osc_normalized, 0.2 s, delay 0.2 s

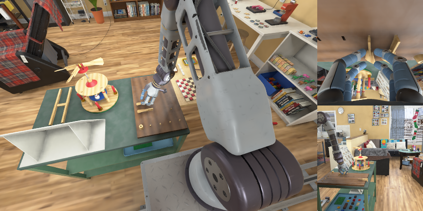R 721 153 54, 2 50 -87, -100 3 -1, 18, tips 18 -17 147, 18 17 146, -18 17 147, -18 -17 146. Base. Camera 230 174 703, 55 -13 -82, -22 -98 0

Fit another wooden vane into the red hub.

[-0.002, 0.000, -0.004, 0.000, 0.000, 0.000, 0.94, 0.000, 0.019, -0.006, 0.000, -0.022, -0.006, 0.000, -0.013, -0.009, 0.000, 0.022, -0.006, 0.000, 0.000, 0.000]
